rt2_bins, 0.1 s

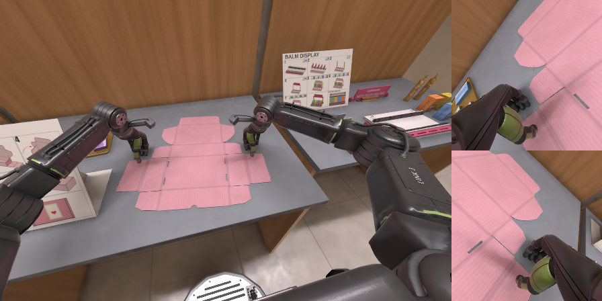R 543 -228 872, -29 1 -96, 96 -2 -29, 39, tips 15 19 124, 21 73 125, 4 75 125, -12 75 122, -28 77 109. L 610 209 873, -30 13 -95, -94 15 31, 39, tips 15 -19 124, 21 -73 125, 4 -74 125, -12 -75 122, -28 -77 109. Base. Camera 102 -19 1355, 68 -16 -71, -23 -97 0

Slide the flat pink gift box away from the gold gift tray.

0 130 129 128 128 128 128 147 128 128 128 128 128 128 128 128 128 128 128 128 128 128 128 127 128 128 128 128 128 147 128 128 128 128 128 128 128 128 128 128 128 128 128 128 128 128 128 128
